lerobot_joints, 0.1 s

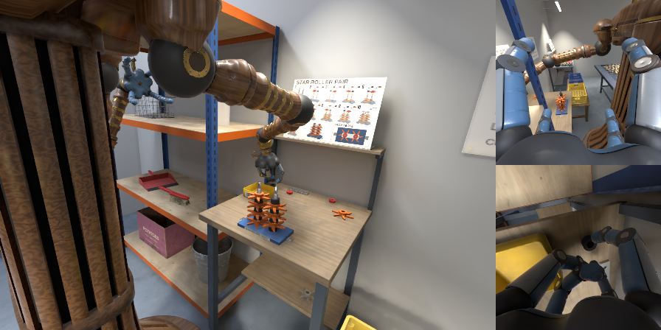R joints 9 80 -108 66 74 -65 118, 827 32 47, 24 -3 -97, 57 -80 17, 5, tips 0 22 146, 47 0 179, 0 47 179, 27 1 109. L joints 89 30 -38 134 151 -97 106, 300 304 550, -6 -100 4, -74 7 67, 195, tips 0 110 179, 110 0 179, 0 -110 179, -110 0 179. Torso joints 400. Base. Camera -200 -653 495, 74 61 -28, 65 -76 4
{"right_j1.pos": 8.8, "right_j2.pos": 80.1, "right_j3.pos": -107.7, "right_j4.pos": 65.5, "right_j5.pos": 73.9, "right_j6.pos": -64.8, "right_j7.pos": 117.6, "right_grip.pos": 3, "right_thumb_x.pos": 0.0, "right_thumb_y.pos": 22.4, "right_thumb_z.pos": 145.9, "right_index_x.pos": 46.8, "right_index_y.pos": 0.2, "right_index_z.pos": 179.0, "right_middle_x.pos": 0.2, "right_middle_y.pos": 47.4, "right_middle_z.pos": 178.6, "right_ring_x.pos": 27.5, "right_ring_y.pos": 0.9, "right_ring_z.pos": 109.0, "left_j1.pos": 89.3, "left_j2.pos": 30.3, "left_j3.pos": -38.0, "left_j4.pos": 134.2, "left_j5.pos": 150.9, "left_j6.pos": -96.7, "left_j7.pos": 106.2, "left_grip.pos": 100, "left_thumb_x.pos": 0.0, "left_thumb_y.pos": 109.7, "left_thumb_z.pos": 178.8, "left_index_x.pos": 109.8, "left_index_y.pos": 0.0, "left_index_z.pos": 178.8, "left_middle_x.pos": 0.0, "left_middle_y.pos": -109.7, "left_middle_z.pos": 178.9, "left_ring_x.pos": -109.8, "left_ring_y.pos": 0.0, "left_ring_z.pos": 178.8, "t1.pos": 400.1, "forward.pos": 0.0, "left.pos": 0.0, "turn_left.pos": 0.0}

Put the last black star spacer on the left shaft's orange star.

{"right_j1.pos": 8.5, "right_j2.pos": 79.6, "right_j3.pos": -107.7, "right_j4.pos": 64.6, "right_j5.pos": 73.6, "right_j6.pos": -64.4, "right_j7.pos": 117.1, "right_grip.pos": 1, "right_thumb_x.pos": 0.0, "right_thumb_y.pos": 25.8, "right_thumb_z.pos": 140.9, "right_index_x.pos": 47.0, "right_index_y.pos": -0.2, "right_index_z.pos": 179.0, "right_middle_x.pos": -0.7, "right_middle_y.pos": 46.7, "right_middle_z.pos": 178.7, "right_ring_x.pos": 26.3, "right_ring_y.pos": 0.0, "right_ring_z.pos": 113.2, "left_j1.pos": 89.3, "left_j2.pos": 30.3, "left_j3.pos": -38.0, "left_j4.pos": 134.1, "left_j5.pos": 150.9, "left_j6.pos": -96.8, "left_j7.pos": 106.1, "left_grip.pos": 100, "left_thumb_x.pos": 0.0, "left_thumb_y.pos": 109.7, "left_thumb_z.pos": 178.8, "left_index_x.pos": 109.8, "left_index_y.pos": 0.0, "left_index_z.pos": 178.8, "left_middle_x.pos": 0.0, "left_middle_y.pos": -109.7, "left_middle_z.pos": 178.9, "left_ring_x.pos": -109.8, "left_ring_y.pos": 0.0, "left_ring_z.pos": 178.8, "t1.pos": 400.0, "forward.pos": -0.1, "left.pos": 0.1, "turn_left.pos": 0.0}
